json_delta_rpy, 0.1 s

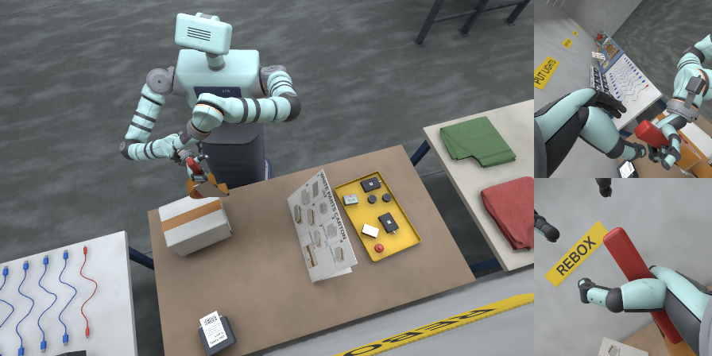R 470 33 541, 13 99 0, 99 -13 4, 4, tips 68 16 84, 22 34 57, 9 31 58. L 460 -23 658, 0 0 -100, -42 91 0, 56, tips 12 -5 104, 17 -74 105, 3 -73 105. Base. Camera 928 249 1480, -43 -3 -90, -4 100 -2

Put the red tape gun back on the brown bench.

{"right": {"position": {"x": 0.3, "y": 0.4, "z": -0.1}, "grip": 0.06}, "left": {"position": {"x": 0.3, "y": 0.4, "z": -0.1}, "grip": 0.70}}
